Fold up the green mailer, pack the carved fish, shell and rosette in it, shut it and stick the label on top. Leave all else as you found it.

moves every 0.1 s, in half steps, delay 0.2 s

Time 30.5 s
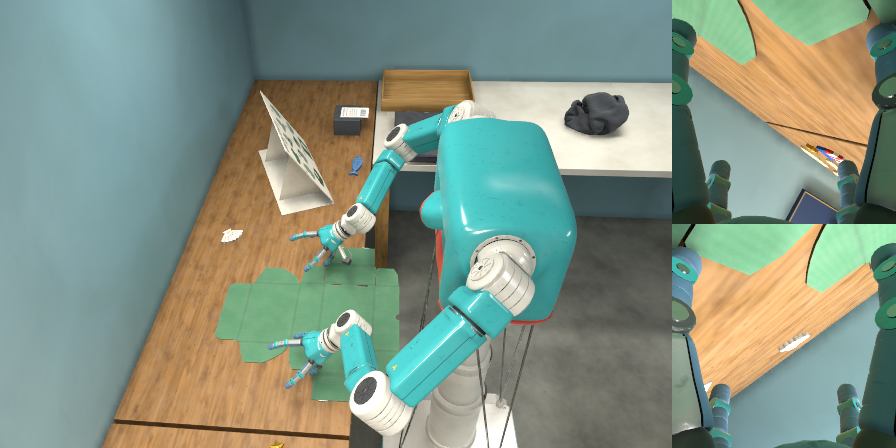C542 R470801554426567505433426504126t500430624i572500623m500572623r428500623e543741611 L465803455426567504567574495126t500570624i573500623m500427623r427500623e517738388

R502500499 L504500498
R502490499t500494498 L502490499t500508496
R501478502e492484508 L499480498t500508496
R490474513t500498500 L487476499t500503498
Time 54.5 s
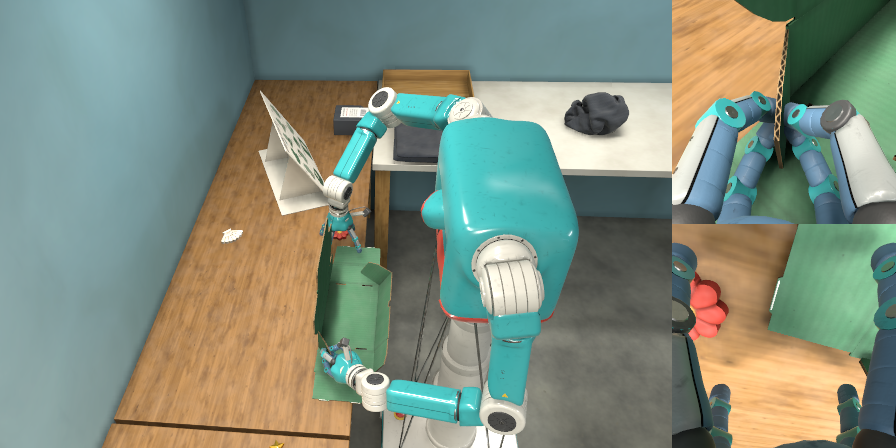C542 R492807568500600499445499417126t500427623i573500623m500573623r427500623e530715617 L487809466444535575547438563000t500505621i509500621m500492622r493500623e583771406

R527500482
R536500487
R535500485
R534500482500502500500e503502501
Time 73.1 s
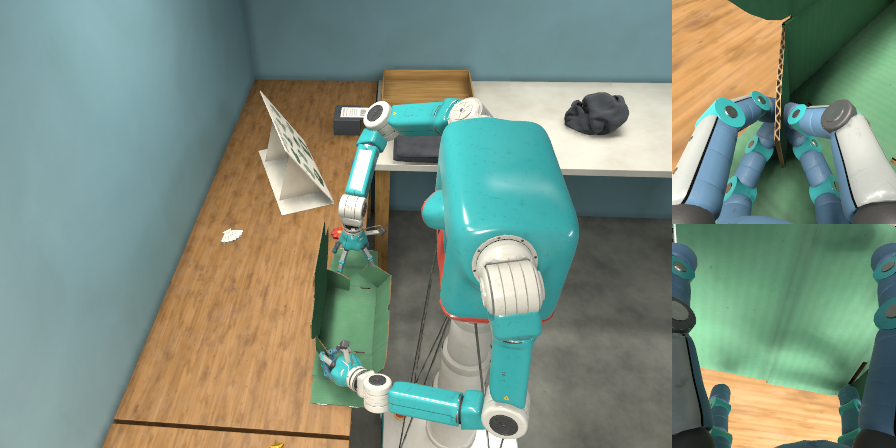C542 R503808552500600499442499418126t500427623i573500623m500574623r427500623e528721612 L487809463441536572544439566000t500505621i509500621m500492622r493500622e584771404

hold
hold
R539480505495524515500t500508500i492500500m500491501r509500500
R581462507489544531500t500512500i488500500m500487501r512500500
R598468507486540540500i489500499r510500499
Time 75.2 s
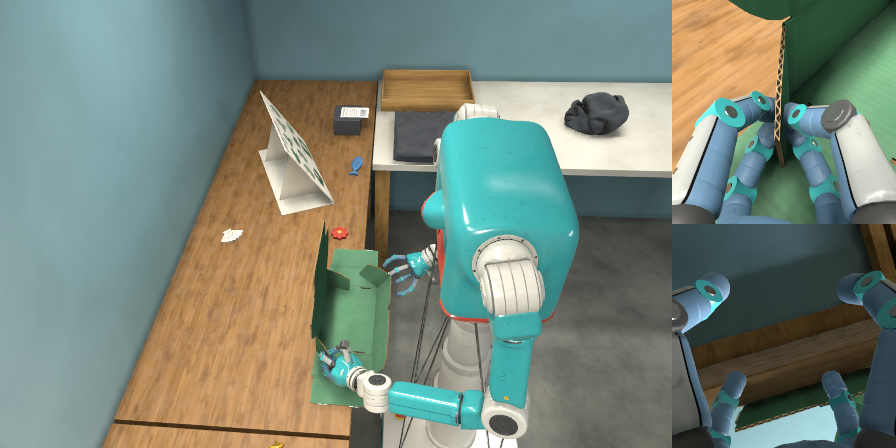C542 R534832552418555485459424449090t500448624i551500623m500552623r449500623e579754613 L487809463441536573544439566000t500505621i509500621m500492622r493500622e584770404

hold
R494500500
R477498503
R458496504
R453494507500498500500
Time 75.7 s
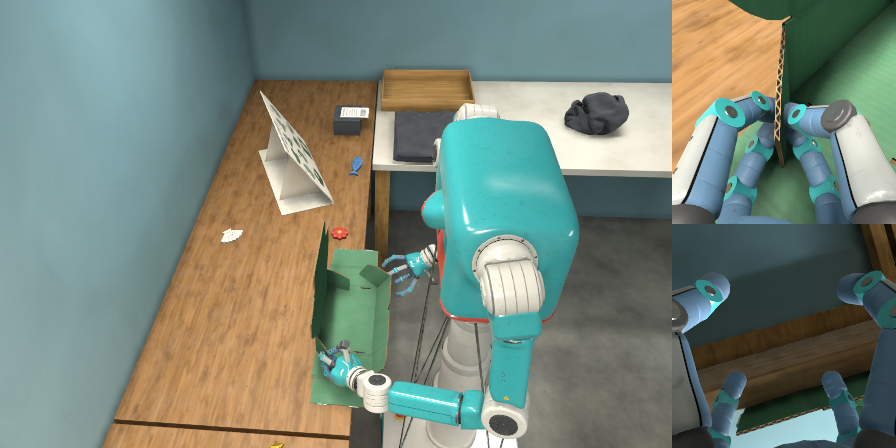C542 R532832552418555485458425449090t500448624i551500623m500552623r449500623e578753613 L487809463441536572544439566000t500505621i509500621m500492622r493500622e583770404

R457488507
R473474507497496499500e478480520
R484458504493494499500e482470529
R490452498491494495500
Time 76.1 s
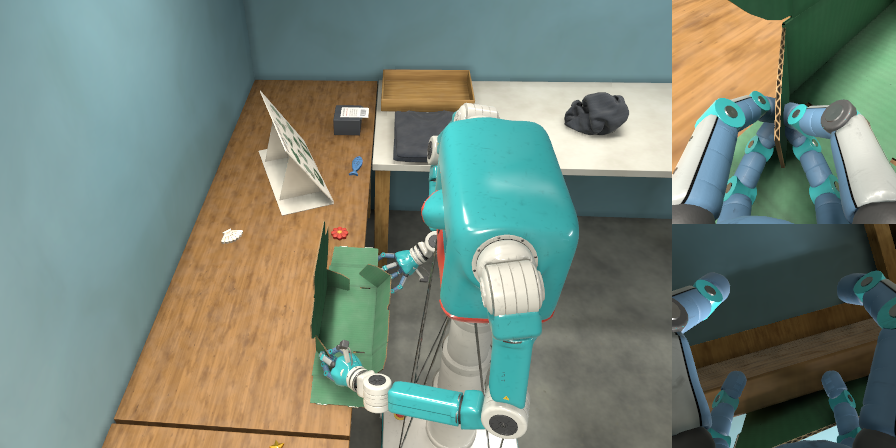C542 R524829553418555483459424449090t500448624i551500623m500551623r449500623e574751615 L486809463441536572544439566000t500505621i509500621m500492622r493500622e583771404

R492450492494494490500
R489452489495492487500m500503499
R485452485496490486500
R482458477497488482500m500504499
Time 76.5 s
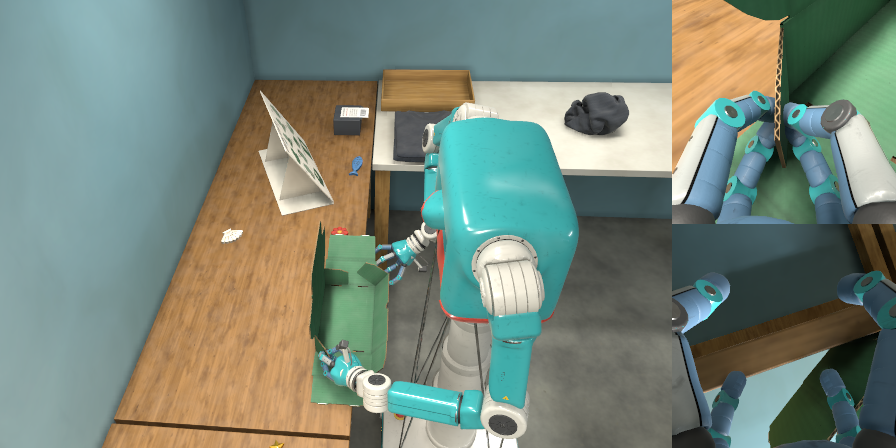C542 R523819552423559476457424451088t500448624i551500623m500549624r449500623e570743622 L486809463441535572544438566000t500505621i509500622m500492622r493500622e583771404

R481466471497488477500m500505499
R481474465490496476500e450478499
R485482459484504476500e459492491
R489486463482508484500m500504500e478504490
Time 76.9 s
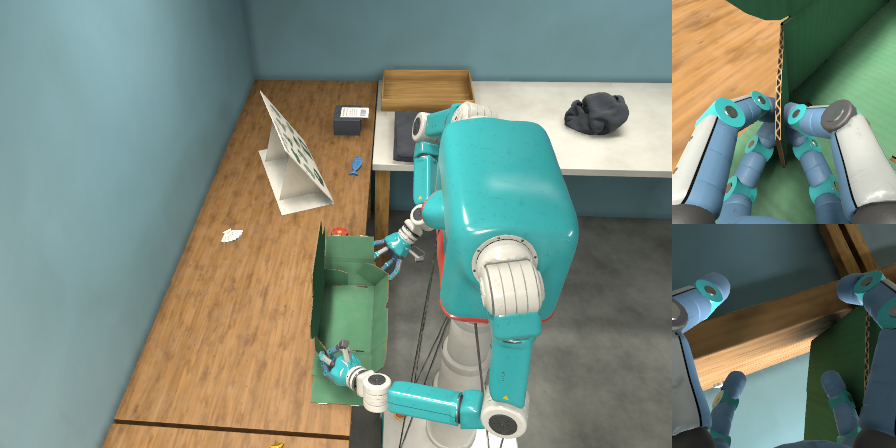C542 R520811546435569468450429451090t500448624i551500623m500551623r449500623e561737624 L486809463441535572544439566000t500505621i509500622m500492622r493500622e583771404

R491482469483510490500e492508492
R492472482488508498500e499502498
R491462493494502507500
R488456498498498510500
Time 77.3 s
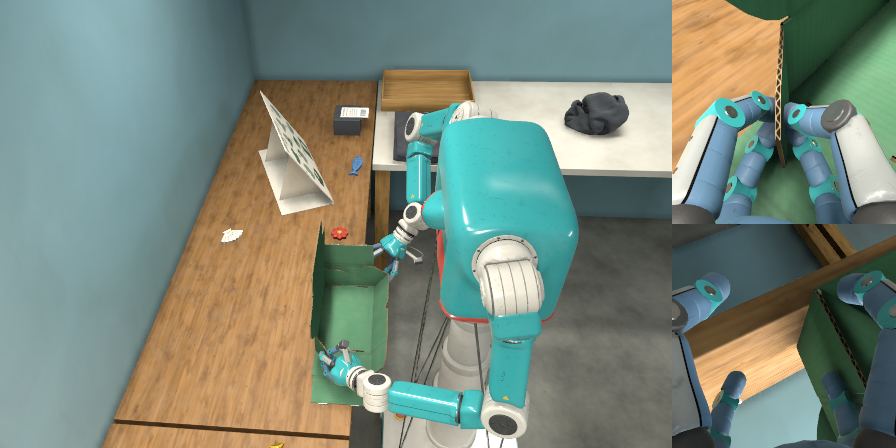C542 R519807539438570464441428463090t500448624i551500623m500551623r449500623e559737623 L486809463441535572544439566000t500505621i509500622m500492622r493500622e584771404

R489456500498498510500
R491472499
R496490500499500503500
R496498500
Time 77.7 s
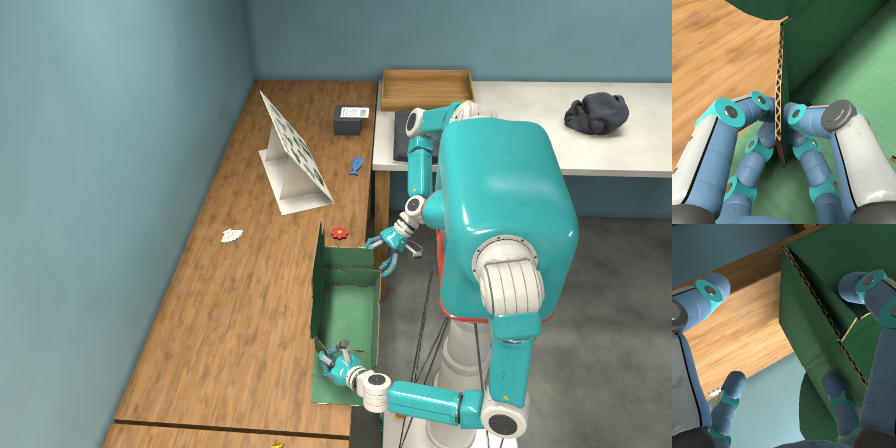C542 R518799539434565462446424463091t500448624i552500623m500552623r449500623e560735625 L486809463441535572544439566000t500505621i509500622m500492622r493500622e583771404

hold
R495500498500498500500t500503500m500498500r503500500
R487498490496490502500t500512500m500488500r512500500
R477498481493478505500m500488500r512500500
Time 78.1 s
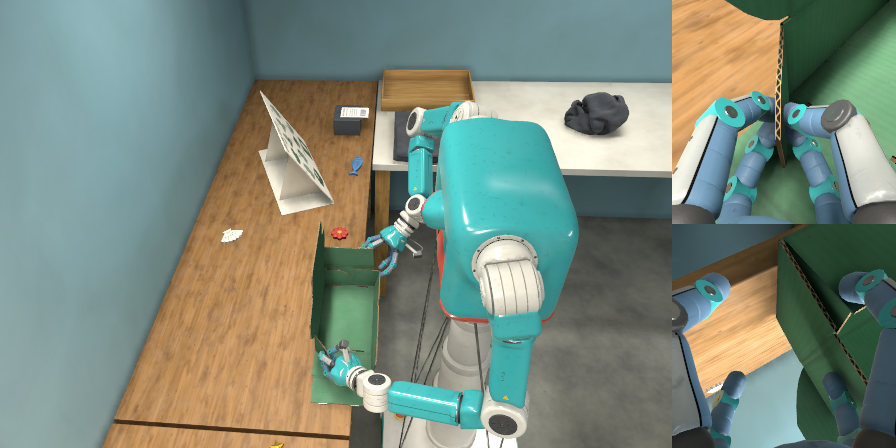C542 R517799539434564461447423463090t500449624i552500623m500552623r449500623e560735625 L486809463441535572544439566000t500505621i509500622m500492622r493500622e583771404

R473498477492472506500m500489500r506500500
R476500473492470501500t500504499m500495500r505500500
R478504474492468497500i496500500m500497500e461480495
R481508471494468492500t500505499i489500500m500493500r510500499
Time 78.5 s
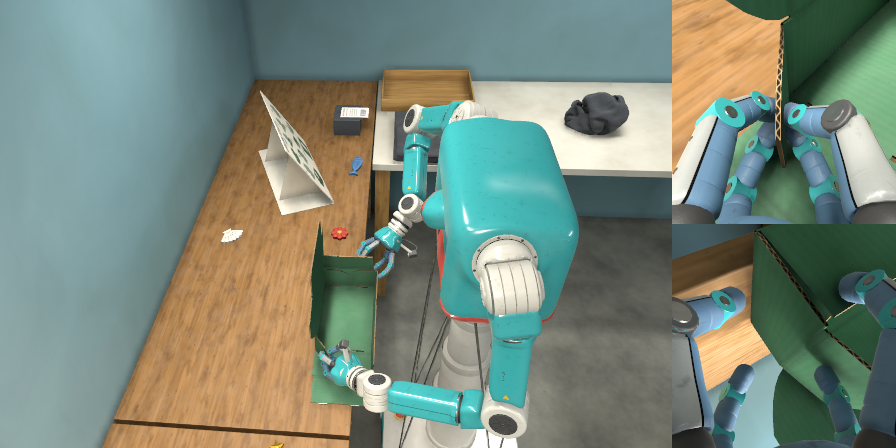C542 R514798534440559446457419459066t500460623i553500623m500540622r459500623e557731626 L486809463441535572544439566000t500505621i509500622m500492622r493500622e583771404

R485508469503472486500t500506499i487500500m500493500r510500498
R490508470513478484500t500506499i488500500r509500498
R492508480522486484500t500498501i491500500m500504502r495500501
R495504487531496487500i493500500m500506502
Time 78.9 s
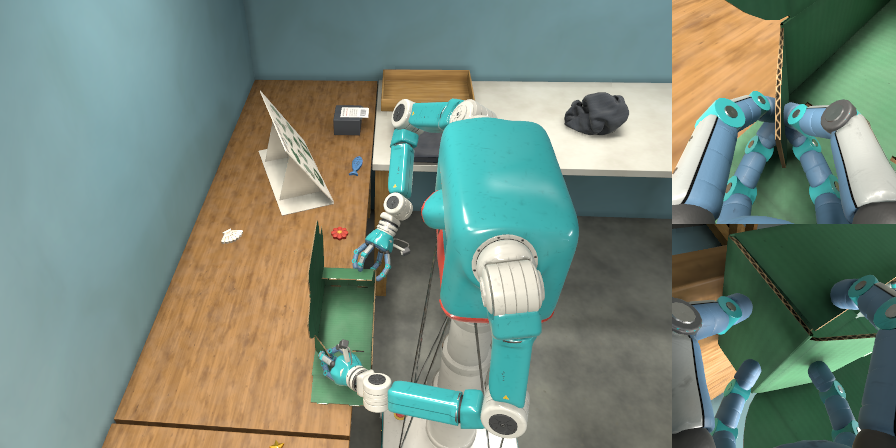C542 R512799529457563435461423450054t500466622i544500623m500534621r469500622e544725623 L486809464441535572544439566000t500505621i509500622m500492622r493500622e583771404

R495502487535500490500i493500500m500506502r493500502
R495502489537500489500t500498500i493500500m500503502r496500501e417462437
R494504492535504485500e422464433
R495502493532506484500i495500500e432466431
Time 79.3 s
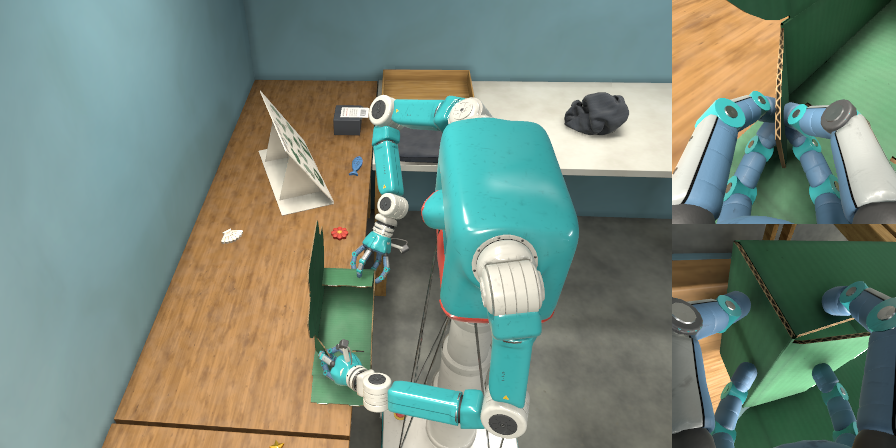C542 R513799527464580451455439434065t500462623i539500623m500541623r460500623e527716613 L486809464441536572544439566000t500505621i509500622m500492622r493500622e583771404

R495502493532508482500i496500500m500498500
R495502493533510480500m500497500r501500500
R494504496533508480500r502500500
R494506496534508482500i498500500m500497500r503500500
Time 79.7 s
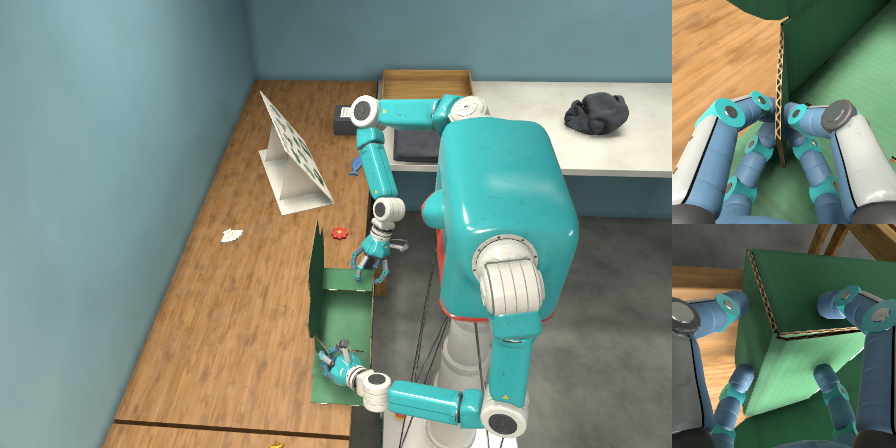C542 R513799526473592473445462426066t500462623i537500623m500541623r459500624e514709599 L486809464441536572544439566000t500505621i509500622m500492622r493500622e583770404

R494508496534508482500
R494508496533506480500m500497500r504500499
R493514499529504477500i499500500
R492522501523504473500r505500499
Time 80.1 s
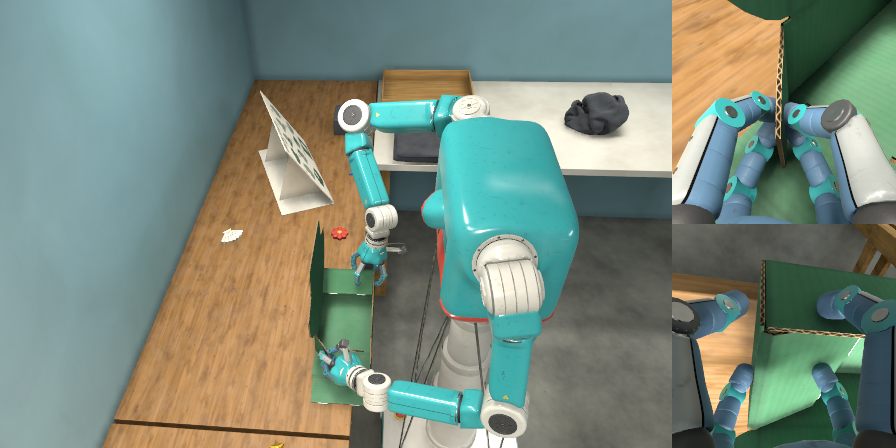C542 R513800526485599496438488423064t500462623i537500623m500539623r459500624e506704584 L486809464441535572544439566000t500505621i509500622m500492622r493500622e583770404

R493528503517502469500e490502456
R493528503513500469500i499500500r504500500
R494520500509500479500
Rr503500500
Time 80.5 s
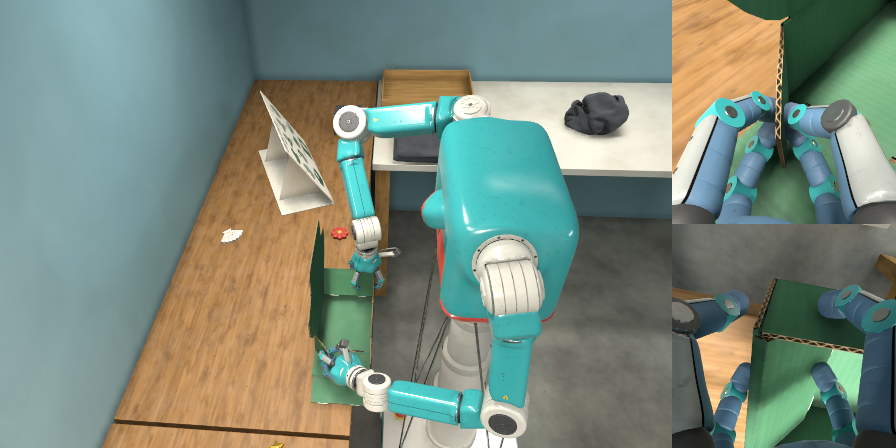C542 R513805526506599509437511423063t500462623i537500623m500538623r462500623e504704575 L486809464441535572544439566000t500505621i509500622m500492622r493500622e583771404

R496504502501500497500i499500500
hold
Rm500498500
Rt500503500r502500500
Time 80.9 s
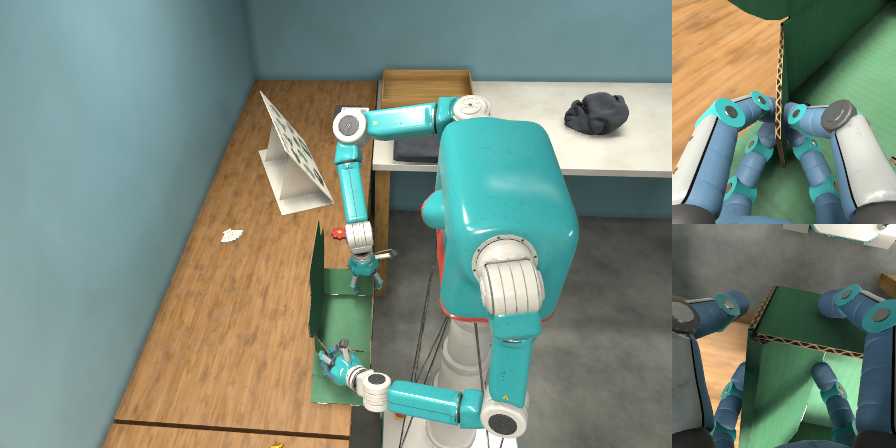C542 R513806526509599510438514423063t500462623i538500623m500538623r462500623e504705574 L486809464441535572544439566000t500505621i509500622m500492622r493500622e583771404

R498506505498502496500t500505500i499500500m500499500r501500500
R499512507495502493500t500505500r500500501
R499516509492500492500t500505500r499500500
R500516511493500494500t500505500i499500500r499500500
R502512510495502493500t500505500m500499500
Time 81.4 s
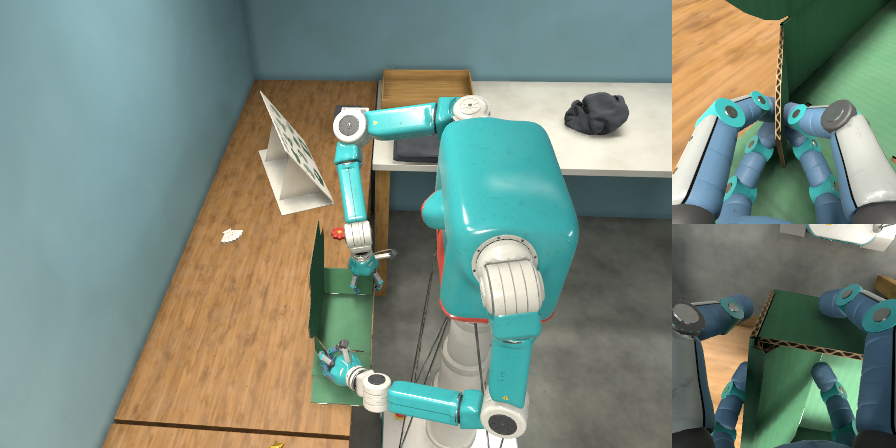C542 R514808527512599507437513423059t500466623i538500623m500539623r462500623e505706577 L486809463441535572544439566000t500505621i509500622m500492622r493500622e583771404

R503510507495502493500t500505500
R503510507496502495500t500505500m500499500
R503508507496500495500t500505500m500499500
R502506506497500497500t500505500m500499500
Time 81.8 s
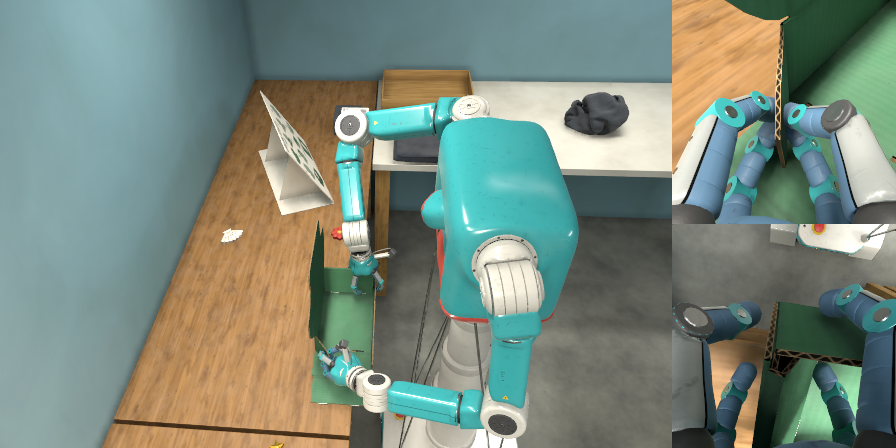C542 R515810528516599502437512423053t500473623i538500623m500540623r462500623e506708580 L486809463441535572544439566000t500505621i509500622m500492622r493500622e583771404

R504504505497502499500t500505500m500499500
R504504505496502500500t500505500m500499500
R502502504496500500500t500505500m500499500
R502500504496500500500t500505500m500499500
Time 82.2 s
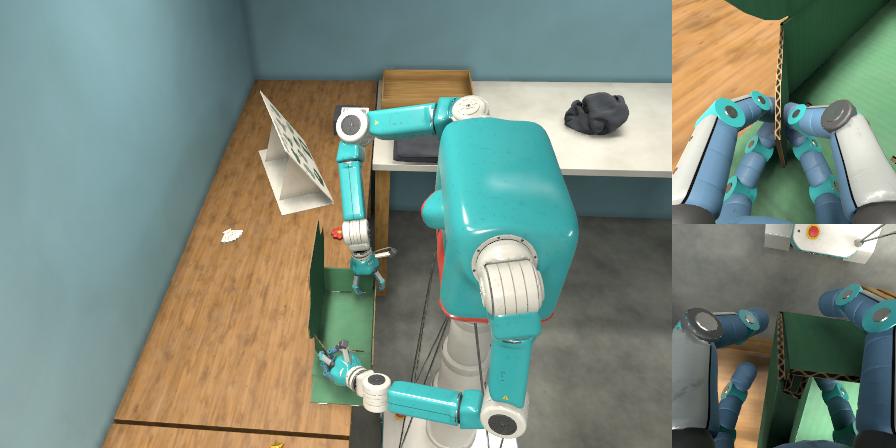C542 R516811529517599499437511423049t500479623i538500623m500541623r461500623e507709583 L486809463441535572544439566000t500505621i509500622m500492622r493500622e583771404

R503500503t500505500 L503532501
R503498503496502500500t500505500m500499500
R502498504495502498500t500505500m500499500
Rt500505500m500499500
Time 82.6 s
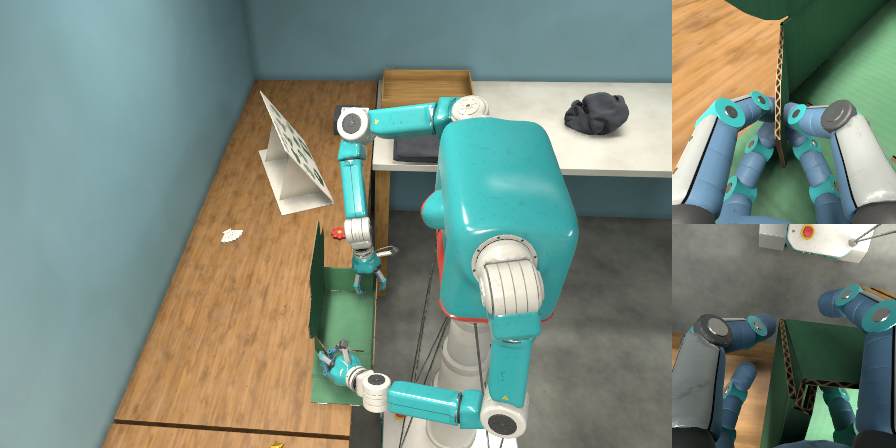C542 R517811529517599496437508423044t500485623i538500624m500542623r461500623e508709585 L486809464441535573544439566000t500505621i509500622m500492622r493500622e583771404

Rt500505500m500500499
Rt500505500
Rt500505497i491500498m500491498r508500498
Rt500516489i472500490m500470492r527500491
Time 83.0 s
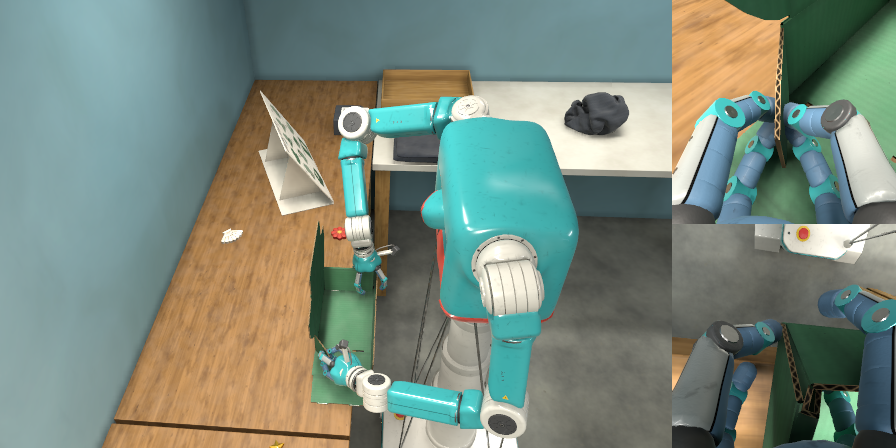C542 R517811530517598494436507423041t500490624i538500624m500544623r461500623e508709586 L486809464441535573544439566000t500505621i509500622m500492622r493500622e583771404

Rt500521483i465500484m500461487r535500485
R497498497t500517488i478500491m500475493r522500491
Rt500519488i485500494m500489498r513500495
R492494492498500501500t500520486i485498493m500492498r508500498
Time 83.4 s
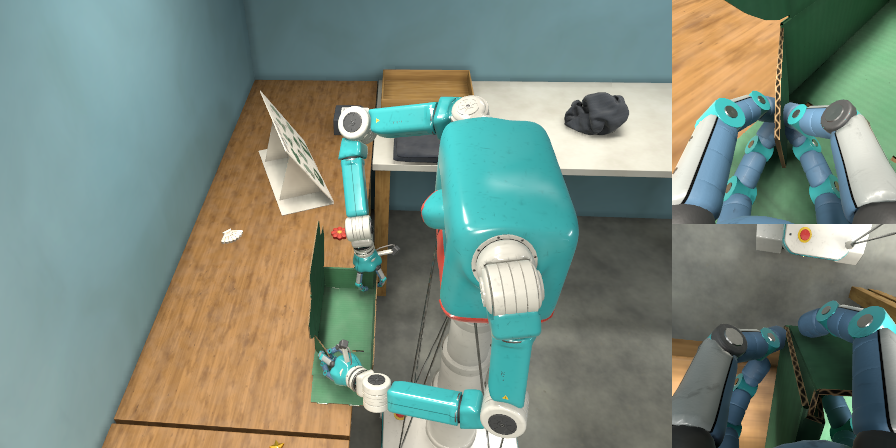C542 R518812531518598495436508423008t500497619i516500616m500519617r488500614e508710586 L486809464441535572544439566000t500505621i509500622m500492622r493500622e583771404

Rt500523483i482498490m500487495r511500495
R492496490t500524479i479497486m500481491r514500491
Rt500525477i479496484m499479488r516500488
Rt500523479i480496485m499479488
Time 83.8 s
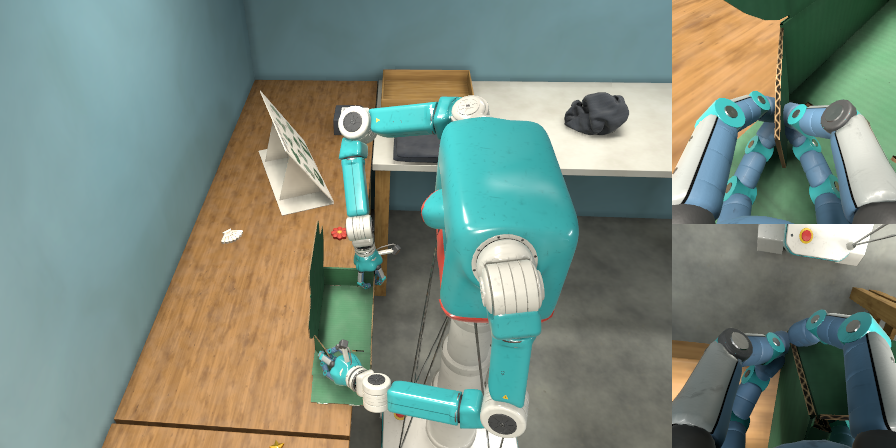C542 R518811531518598495437508423007t500499620i512500616m500520619r492500614e508709586 L486809464441535572544439566000t500505621i509500622m500492622r493500622e583771404

Ri481495486m499479489r515500489
Ri481494486m499479489
Rt499522480i481494486m499479489
Rt499522480i481493486m498479489
Rt499522480i481492486m498479489
Rt499517487i486495490m499485493r511500493
R488496488503500501500t500505496i496498497m500495498r503500498
R486498486506500500500t500499500i501500500m500501500r499500500
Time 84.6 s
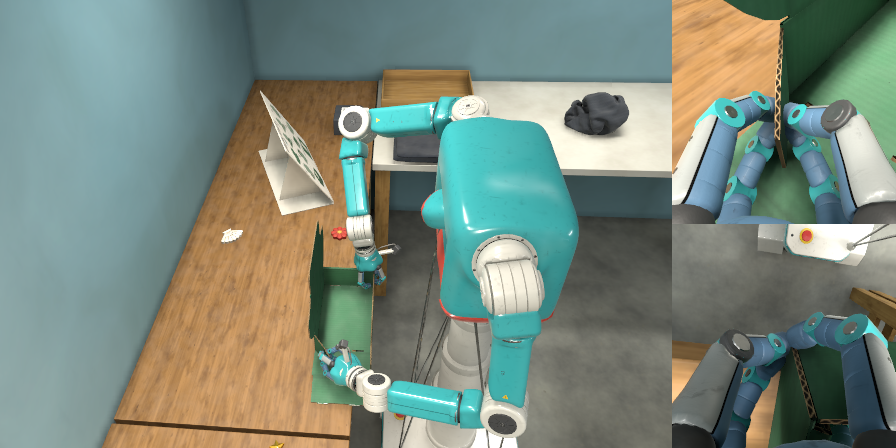C542 R518812531518598495437508423007t500499620i511500616m500520619r492500614e508709586 L486809464441535572544439566000t500505621i509500622m500492622r493500622e583771404

R486498486506500500500t500498499i501500500m500502500r498500500
R486498488506500500500t500498499i501500500m500504501r498500500
R490500491r501500499
R492500492500500500500t500502499
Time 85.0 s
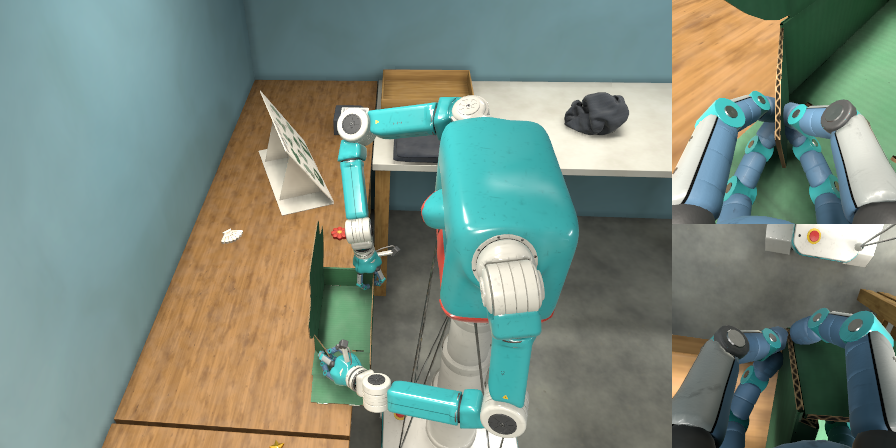C542 R517812530518598501437512423015t500494621i516500618m500522619r490500615e507709583 L486809464441535572544439566000t500505621i509500622m500492622r493500622e583771404

Rt500503498i498500498
Rt500504498i497500498r502500499
R493498494498500501500t500503499i500500502m500497501r495500506
R493498494494500500500t500513491i484500494m500480492r509500498
R496496495492502501500t500523481i471500481m500467480r523500484
